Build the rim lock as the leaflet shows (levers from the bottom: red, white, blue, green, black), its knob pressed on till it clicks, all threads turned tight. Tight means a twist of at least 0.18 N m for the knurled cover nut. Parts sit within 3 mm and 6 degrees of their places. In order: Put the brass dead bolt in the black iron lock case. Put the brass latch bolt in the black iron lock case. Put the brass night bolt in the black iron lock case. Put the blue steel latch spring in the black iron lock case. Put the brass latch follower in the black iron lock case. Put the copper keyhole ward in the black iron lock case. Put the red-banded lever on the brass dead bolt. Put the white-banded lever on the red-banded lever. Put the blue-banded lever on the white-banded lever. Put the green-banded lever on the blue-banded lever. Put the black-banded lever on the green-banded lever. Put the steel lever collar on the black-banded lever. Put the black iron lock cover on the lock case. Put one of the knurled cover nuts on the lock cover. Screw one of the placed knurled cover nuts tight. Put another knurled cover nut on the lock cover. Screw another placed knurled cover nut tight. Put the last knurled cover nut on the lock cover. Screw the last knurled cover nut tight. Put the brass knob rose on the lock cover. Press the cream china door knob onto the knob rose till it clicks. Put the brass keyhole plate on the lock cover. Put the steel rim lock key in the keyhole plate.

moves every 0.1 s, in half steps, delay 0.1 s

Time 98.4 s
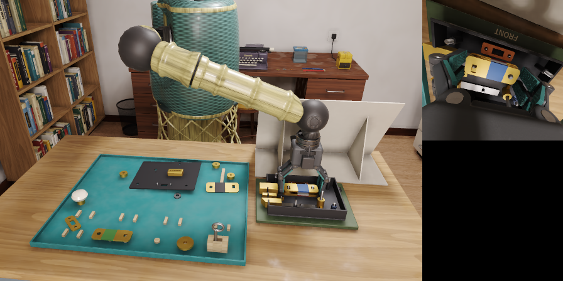C528 R567653454500600500599500489101e455556474

hold
hold
R501500502500500500510
R501500502500500500503
hold
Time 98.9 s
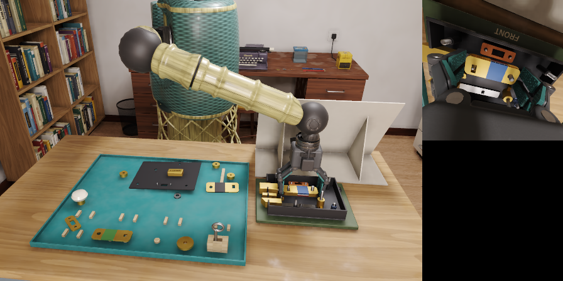C528 R567654454500600500599500489108e455557474

hold
hold
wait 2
R500478500
R496456498
R475442494
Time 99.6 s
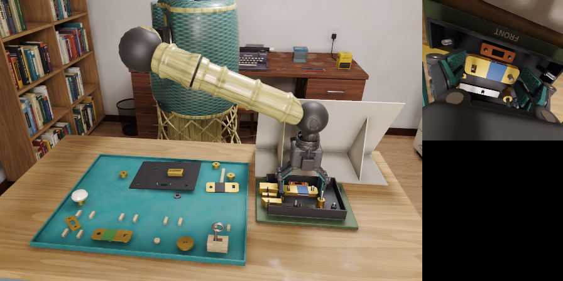C528 R567653454500600500599500489104e455556474

R452446486501500502508
R426468475
R407496470
R400508467500500500500
R400508470
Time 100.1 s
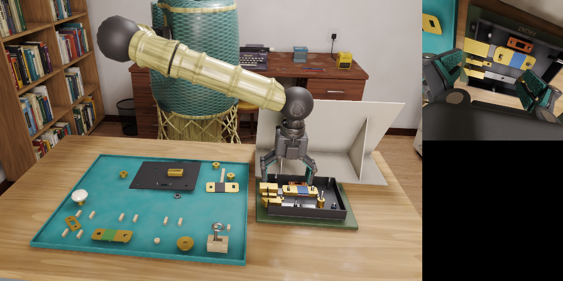C528 R551643449500600500599500489112e439550474

R402508469
R402510469
R402512469
R403512471
R404510469
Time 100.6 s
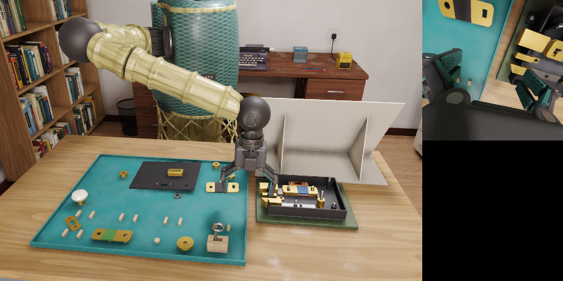C528 R524645440500600500599500489112e415550476

R402510469
R402510469
R402510469
R402510469
R402510469
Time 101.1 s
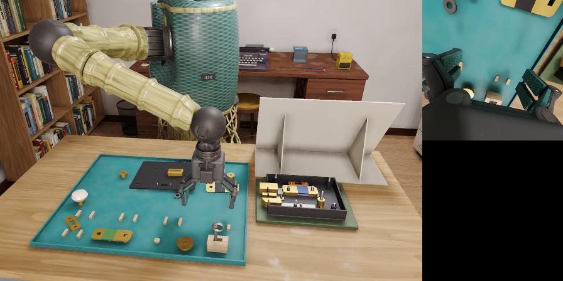C528 R496648431500600500599500489112e393553481

R402510469
R402510469
R404510469
R404510469e443520528
R402510469
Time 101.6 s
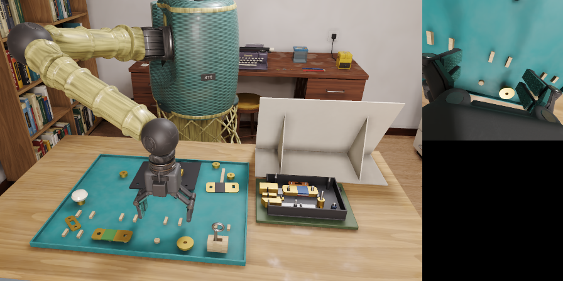C528 R469651422500600500599500489112e376556488

R403510471
R408510471
R416508475
R436506481
R458506487
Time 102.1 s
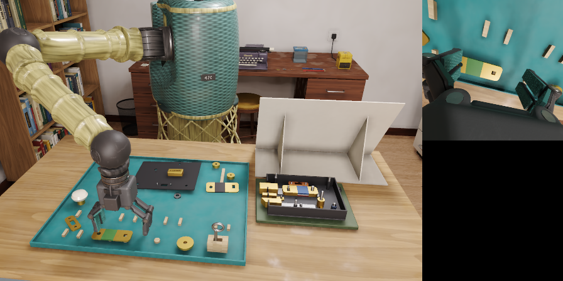C528 R443654414500600500599500489112e362560496

R482504493
hold
R501498502
hold
R501500502
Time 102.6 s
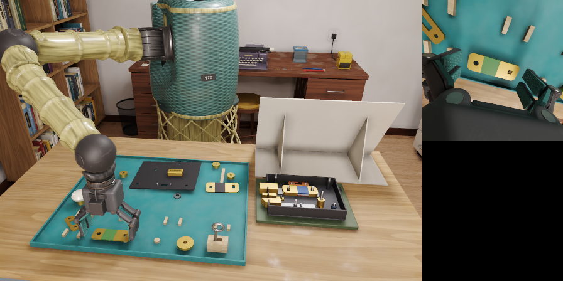C528 R437655412500600500599500489112e360561497

R502506503
R504510505499502498500
R504512505
R501512502
R502508499
